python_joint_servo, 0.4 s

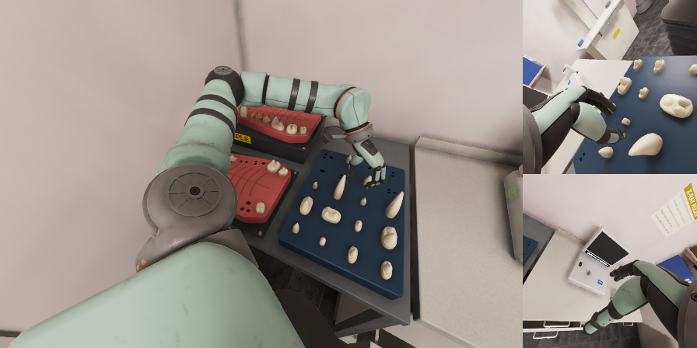R joints 146 67 -91 84 -109 115 -171, 429 -172 490, 0 0 -100, 100 0 0, 81, tips 13 -10 103, 18 89 104, 3 90 105. L joints 79 80 -76 105 -74 63 116, 454 227 93, -1 1 -100, -22 98 1, 33, tips 13 -16 105, 20 -62 105, 6 -62 105. Torso joints 309. Base. Head 58 44. Camera 68 71 469, 33 62 -71, 85 -52 -5
right.servo_j([2.555, 1.166, -1.582, 1.461, -1.908, 2.006, -2.976])
right.gripper.move(0.081)
right.move_thumb(0.013, -0.010, 0.103)
right.move_index(0.018, 0.089, 0.104)
right.move_middle(0.003, 0.090, 0.105)
left.servo_j([1.376, 1.397, -1.325, 1.830, -1.298, 1.094, 2.033])
left.gripper.move(0.033)
left.move_thumb(0.013, -0.016, 0.105)
left.move_index(0.020, -0.062, 0.105)
left.move_middle(0.006, -0.062, 0.105)
torso.move(0.309)
base.move(0.000, 0.000, 0.000)
head.move(1.021, 0.761)

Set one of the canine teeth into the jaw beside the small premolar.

right.servo_j([2.556, 1.167, -1.582, 1.462, -1.907, 2.007, -2.976])
left.servo_j([1.491, 1.167, -1.414, 1.769, -1.537, 0.899, 2.630])
